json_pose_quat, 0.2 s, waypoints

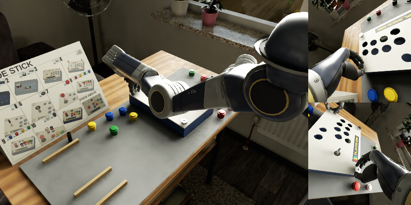R 358 -130 82, 1 0 -100, 94 -33 1, 17, tips 16 30 124, 24 61 125, 7 62 125, -10 42 57, -22 41 51. L 622 33 78, 0 0 -100, -37 93 0, 15, tips 15 -31 124, 25 -61 125, 6 -61 125, -10 -43 56, -22 -42 51. Base. Camera -35 630 715, 53 -58 -62, -73 -68 2
{"right": {"position": [0.358, -0.130, 0.082], "rotation": [0.003, 0.815, 0.580, 0.002], "gripper": 0.017, "thumb": [0.016, 0.030, 0.124], "index": [0.024, 0.061, 0.125], "middle": [0.007, 0.062, 0.125], "ring": [-0.010, 0.042, 0.057], "little": [-0.022, 0.041, 0.051]}, "left": {"position": [0.622, 0.033, 0.078], "rotation": [0.001, -0.187, 0.982, 0.000], "gripper": 0.015, "thumb": [0.015, -0.031, 0.124], "index": [0.025, -0.061, 0.125], "middle": [0.006, -0.061, 0.125], "ring": [-0.010, -0.043, 0.056], "little": [-0.022, -0.042, 0.051]}, "base": [0.000, 0.000, 0.000]}

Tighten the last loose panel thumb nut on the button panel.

{"right": {"position": [0.357, -0.131, 0.082], "rotation": [0.003, 0.814, 0.581, -0.001], "gripper": 0.001, "thumb": [0.015, 0.041, 0.121], "index": [0.023, 0.056, 0.124], "middle": [0.006, 0.056, 0.122], "ring": [-0.010, 0.043, 0.056], "little": [-0.021, 0.042, 0.051]}, "left": {"position": [0.622, 0.033, 0.080], "rotation": [0.000, -0.188, 0.982, -0.001], "gripper": 0.000, "thumb": [0.015, -0.049, 0.118], "index": [0.022, -0.051, 0.122], "middle": [0.006, -0.054, 0.121], "little": [-0.021, -0.042, 0.051]}}
